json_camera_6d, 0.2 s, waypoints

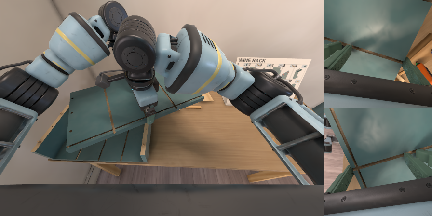R -63 -6 373, -9 50 86, -43 -80 42, 110. L -129 -108 455, 8 77 64, -44 -55 71, 110. Base. Head 0 50. Camera 563, 0 -64 -77
{"right": {"position": [-0.063, -0.006, 0.373], "rotation": [-0.899, 0.333, -0.286, -0.430, -0.800, 0.419], "gripper": 0.110}, "left": {"position": [-0.129, -0.108, 0.455], "rotation": [-0.897, 0.334, -0.291, -0.436, -0.550, 0.713], "gripper": 0.110}, "base": [0.000, 0.000, 0.000], "head": [0.001, 0.873]}

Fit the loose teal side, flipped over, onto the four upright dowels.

{"right": {"position": [-0.068, -0.019, 0.377], "rotation": [-0.900, 0.328, -0.287, -0.419, -0.831, 0.365], "gripper": 0.109}, "left": {"position": [-0.118, -0.098, 0.443], "rotation": [-0.906, 0.322, -0.275, -0.411, -0.508, 0.757], "gripper": 0.110}, "base": [-0.006, 0.049, 0.336], "head": [0.001, 0.873]}
